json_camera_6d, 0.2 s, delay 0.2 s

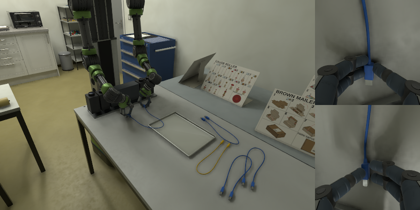R -205 64 1302, 14 74 66, -64 58 -51, 7, tips 0 -12 143, 12 12 145, -12 12 145. L -99 4 1434, -6 86 50, -97 7 -23, 7, tips 0 16 144, 12 -7 146, -12 -10 146. Base. Camera 1479, 3 -86 -51
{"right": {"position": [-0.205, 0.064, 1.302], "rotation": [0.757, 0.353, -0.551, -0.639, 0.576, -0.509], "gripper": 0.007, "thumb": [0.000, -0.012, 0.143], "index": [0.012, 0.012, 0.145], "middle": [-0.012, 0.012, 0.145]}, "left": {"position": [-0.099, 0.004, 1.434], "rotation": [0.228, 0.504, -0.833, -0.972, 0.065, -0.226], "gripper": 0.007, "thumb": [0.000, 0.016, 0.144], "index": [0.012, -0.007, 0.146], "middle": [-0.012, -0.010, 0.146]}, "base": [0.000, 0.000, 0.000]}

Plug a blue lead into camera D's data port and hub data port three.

{"right": {"position": [-0.204, 0.071, 1.307], "rotation": [0.755, 0.352, -0.554, -0.634, 0.608, -0.478], "gripper": 0.015, "thumb": [0.000, -0.017, 0.146], "index": [0.012, 0.016, 0.147], "middle": [-0.012, 0.016, 0.147]}, "left": {"position": [-0.099, 0.005, 1.434], "rotation": [0.228, 0.504, -0.833, -0.972, 0.065, -0.226], "gripper": 0.000, "thumb": [0.000, 0.000, 0.138], "index": [0.012, 0.004, 0.141], "middle": [-0.012, 0.003, 0.141]}, "base": [0.000, 0.000, 0.000]}
